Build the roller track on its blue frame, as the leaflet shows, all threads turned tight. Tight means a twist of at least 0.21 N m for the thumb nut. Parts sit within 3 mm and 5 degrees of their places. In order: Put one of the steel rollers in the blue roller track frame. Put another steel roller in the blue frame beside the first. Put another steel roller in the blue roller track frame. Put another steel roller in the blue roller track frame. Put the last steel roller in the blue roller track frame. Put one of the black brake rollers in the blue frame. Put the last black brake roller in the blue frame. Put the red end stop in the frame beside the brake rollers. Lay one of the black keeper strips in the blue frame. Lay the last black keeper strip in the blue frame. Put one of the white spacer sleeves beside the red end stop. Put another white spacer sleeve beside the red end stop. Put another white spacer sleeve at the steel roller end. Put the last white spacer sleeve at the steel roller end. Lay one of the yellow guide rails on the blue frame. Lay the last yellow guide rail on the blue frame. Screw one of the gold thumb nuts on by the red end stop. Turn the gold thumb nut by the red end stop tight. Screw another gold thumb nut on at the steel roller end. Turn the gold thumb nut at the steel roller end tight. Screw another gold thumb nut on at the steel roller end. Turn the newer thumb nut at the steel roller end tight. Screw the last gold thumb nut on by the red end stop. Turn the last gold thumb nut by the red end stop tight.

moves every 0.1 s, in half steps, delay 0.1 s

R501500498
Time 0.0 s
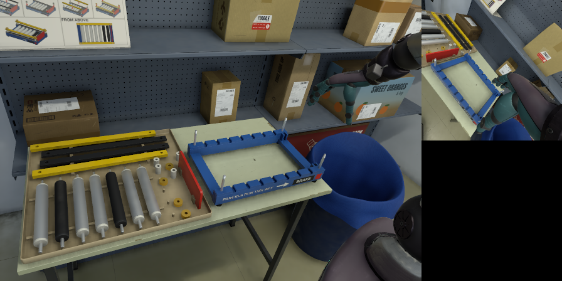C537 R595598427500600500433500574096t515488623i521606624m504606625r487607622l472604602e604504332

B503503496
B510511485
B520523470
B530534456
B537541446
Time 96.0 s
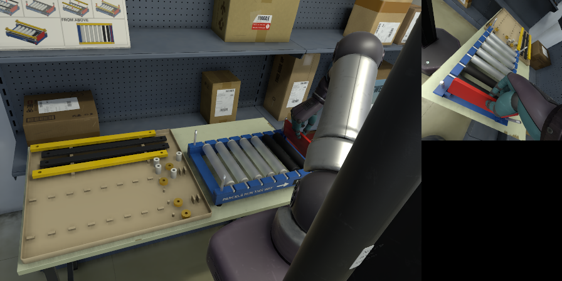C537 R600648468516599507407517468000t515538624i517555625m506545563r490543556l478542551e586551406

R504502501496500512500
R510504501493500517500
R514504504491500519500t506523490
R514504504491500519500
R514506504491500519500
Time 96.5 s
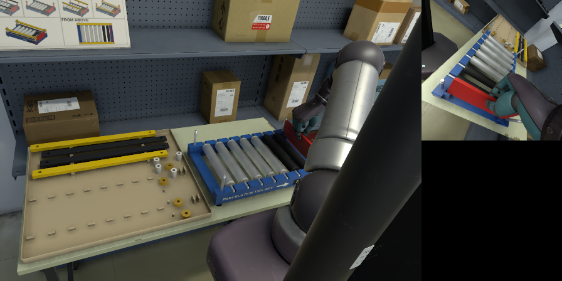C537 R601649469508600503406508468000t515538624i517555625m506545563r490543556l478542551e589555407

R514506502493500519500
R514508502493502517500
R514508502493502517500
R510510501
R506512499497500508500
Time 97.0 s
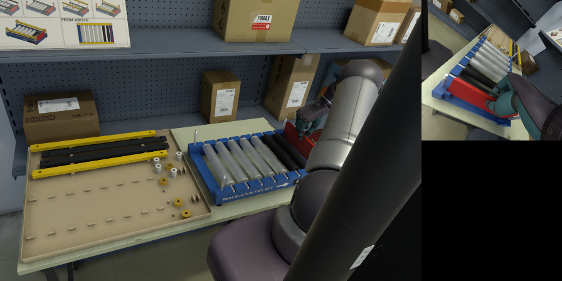C537 R603650470496600498405495468000t516538624i517555625m506545563r490543556l478542551e595567409

R502512498
R500512498
R500514498
R500512498
R500508498
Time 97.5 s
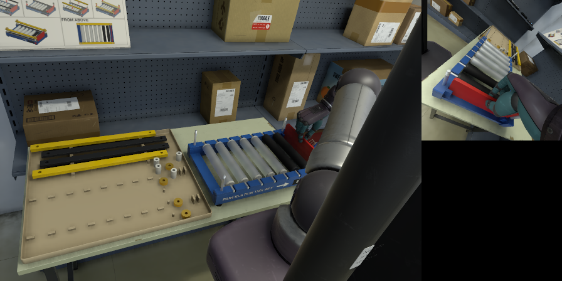C537 R604653470493600497405493468000t516538624i517555625m506545563r490543556l478542551e597572410

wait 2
R498498498t505521491i504479490
Rt502510497i501490497
Rt500499500i500501500
Rt500497500i500503500
Rt501496500i500504500
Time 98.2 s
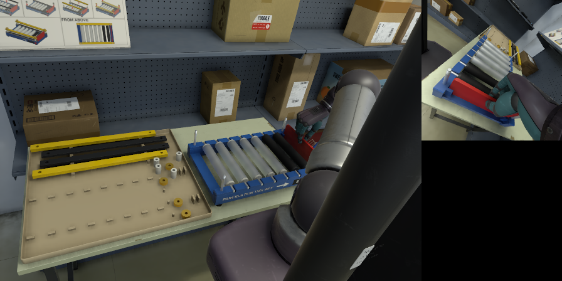C537 R604654470493600497405493468000t515537624i516556626m506545563r490543556l478542551e597573410

R500494498t501496500i500504500
R500478498
R498462498t500498500i500502500m500501503r500499502l500499501
R494450497i499502500m500500505r500498506l500498505
R484450496500504500500t499494500i499506500m500499505r500498504l500499504
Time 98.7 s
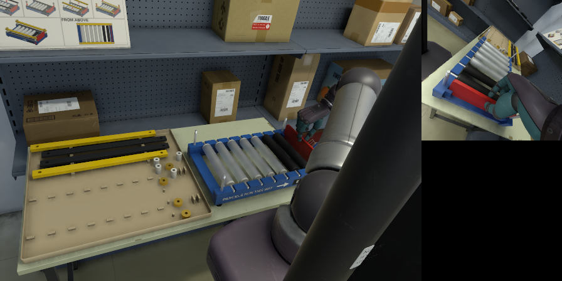C537 R604651470493600497405493468006t516532624i516561625m506545564r490543557l478541551e597572410

R459458492502510500500i499506500m500498507r500499507l501499506
R429468487502516498500r500499505e462410484
R394474482504524499500m500500505l501499504e447390478
R370478478505532497500t500499500i500501500r500500502l500500502
R354482476505536497500r500500501
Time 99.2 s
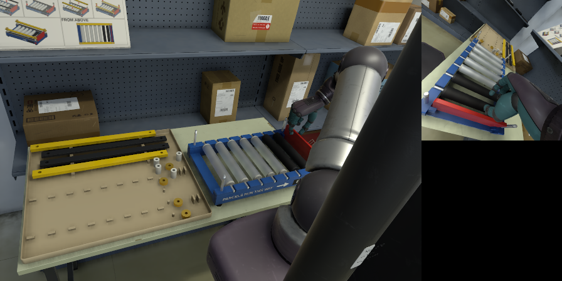C537 R593644468494600499403494477014t515527624i515567625m507544573r490540565l479539559e592558407

R346484475505538497500l500500501
R344486474504538499500
R342488474504538499500
R342488472504538499500e427426459
R342490472503538496500
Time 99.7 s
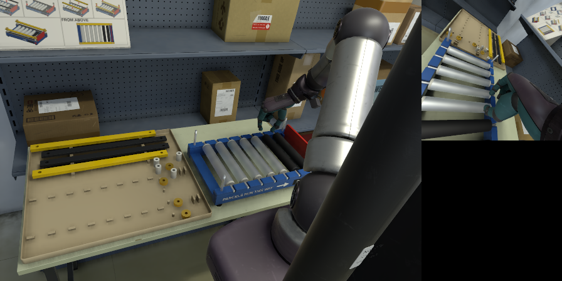C537 R564642465496600503400496501015t515526624i515568625m507544574r490540566l478539560e579538400

R342492472505538497500
R344494474505538497500
R344496474505540497500
R346496475505540497500
R344498474505538497500
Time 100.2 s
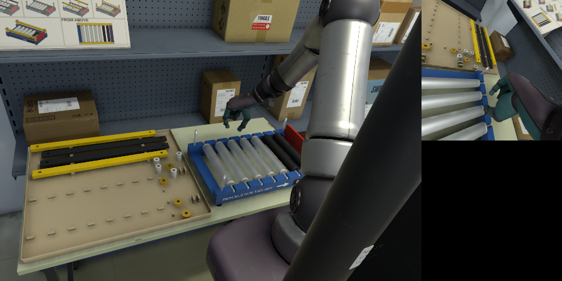C537 R534641460500600506404498527015t515526624i515568625m507544574r490540566l479539560e566527392

R344498474505538497500
R344500474504538499500e420486478
R344502476504538499500
R344504474504538499500
R344506476505538497500
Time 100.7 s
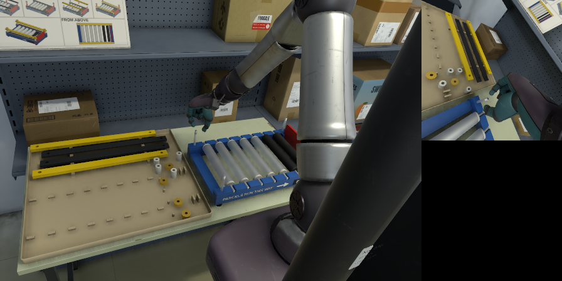C537 R504641456503600508414499550015t515526624i515568625m507544574r490540566l479539560e552523388

R348508475505538497500
R352510478507536497500
R358512478507536497500e325532427
R360514479507534497500e310548405
R360516479504534499500e300574381
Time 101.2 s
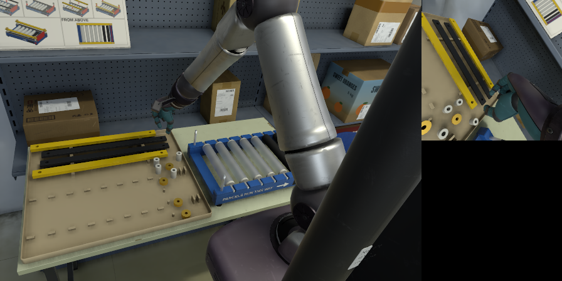C537 R476644452508599508428500570015t515526624i515568625m507544574r490540566l479539560e525526380

R354520478504534499500e293608355
R350524477506536499500e301644343
R346528477507536497500
R348538475509536497500
R354552476507534497500
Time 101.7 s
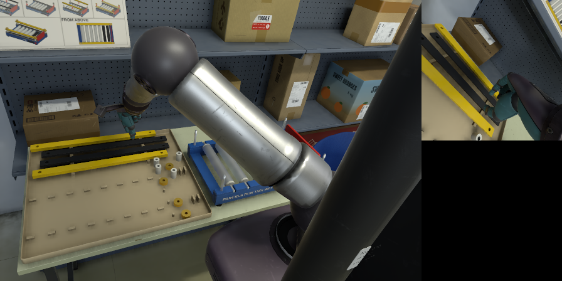C537 R448649448512599508447500585015t515526624i515568625m507544574r490540566l479539560e488546356

R378568478506530499500
R410578480504522499500
R446572486504514501500
R473556492502508500500
R488534496
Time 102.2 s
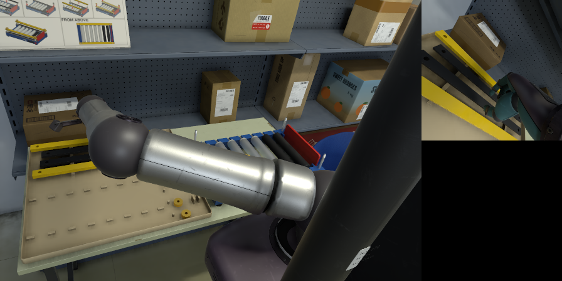C537 R429661445515598509460498592015t515526624i515568625m507544574r490540566l479539560e473578343

hold
R500506500
hold
hold
hold
hold
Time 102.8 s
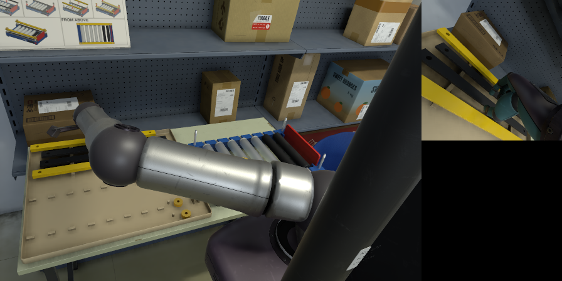C537 R427666445515598509462497592015t515526624i515568625m507544574r490540566l479539560e473583343

hold
R504498499
R506496501
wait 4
R502508500
R502516502
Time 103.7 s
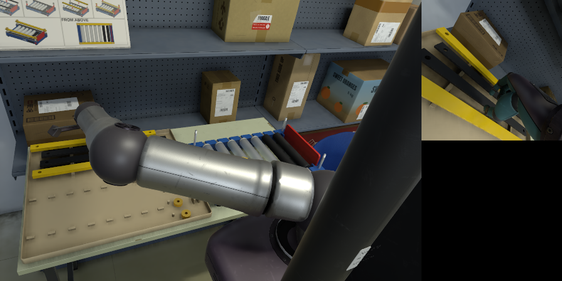C537 R428665445515598509462497592015t515526624i515568625m507544574r490540566l479539560e473582343

R502526502
R502528502
R502526500
R502524500
R502516500
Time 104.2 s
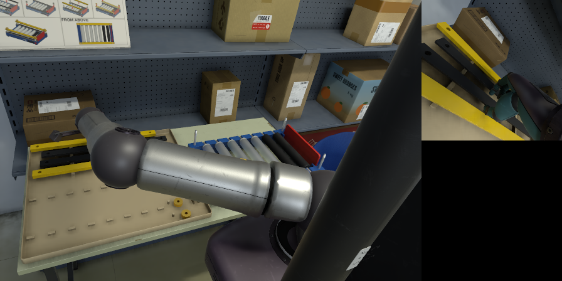C537 R427670446515598509462498592015t515526624i515568625m507544574r490540566l479539560e473585344

Rt500504500i500495500
hold
R502498498t500504500i500495500
Rt501505499i501494498
Rt502519494i503480493m500500498r500500498l500500498
Rt504532487i506469485m500500497r500500497l501500497
Rt504536484i506466483
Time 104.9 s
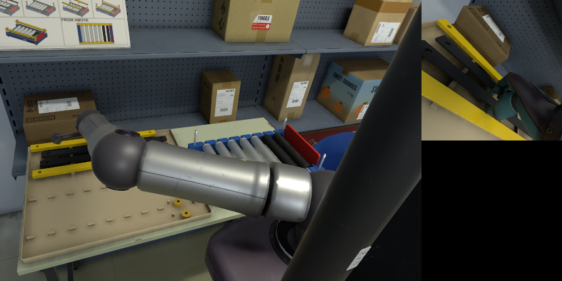C537 R427672446515598509462497592010t515529624i516563625m507544574r490540566l478539559e473587345

Rt504536484i507465483m500500497r500500497l501501497
Ri507466483m500500497r500500497
Rm500500497l501500498
Rm500500497r500500497l500500498
R502494498
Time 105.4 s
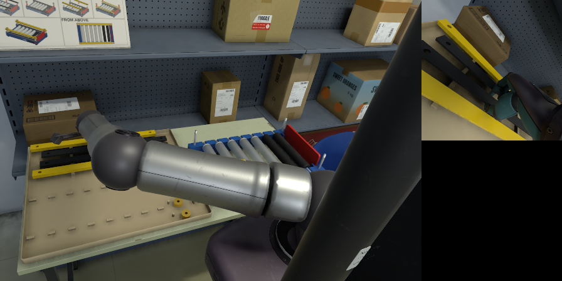C537 R427672446515598509462497592008t515530624i515562625m507544568r490540561l479540555e473587345

R502480498503500496500m500500497r500501497l500500498
R502460498505500491500e498502484
R502436498506502485500m500500497r500501498l500501498e499496482
R508418501507502483500e499488482
R531414507506502487500
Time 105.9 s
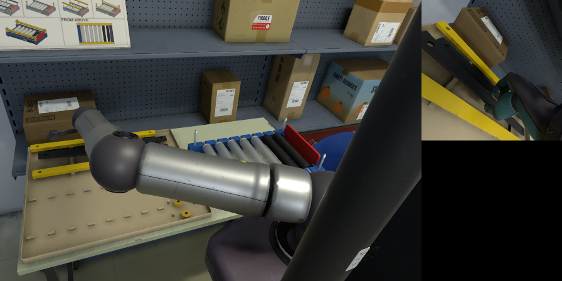C537 R428666446520597511462497592008t515530624i515562625m507544564r490541557l479540552e473586343

R562422516m500501499r499501499l500501499
R598434523
R621444530500498498500
R637452533
R645458534e529402525
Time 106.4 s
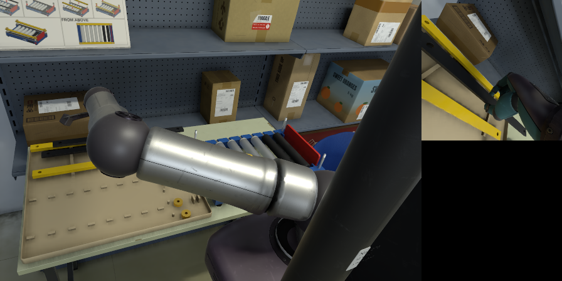C537 R439654449524596513462497593009t515530624i515562625m507545563r490542556l478542551e474575341

R647462534
R647466534
R649468535
R648470535
R648472535
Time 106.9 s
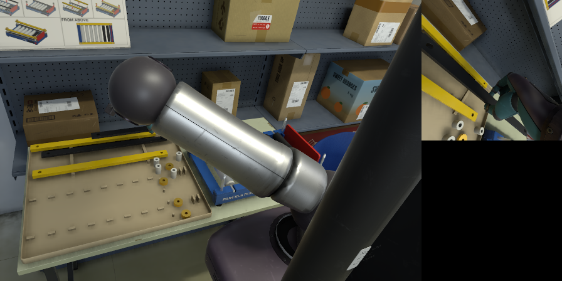C537 R466647456524596513461497592009t515530624i515562625m507545563r490542556l478542551e481555348

R648472537
R648474537
R650476537
R650476535
R650478535500498500500
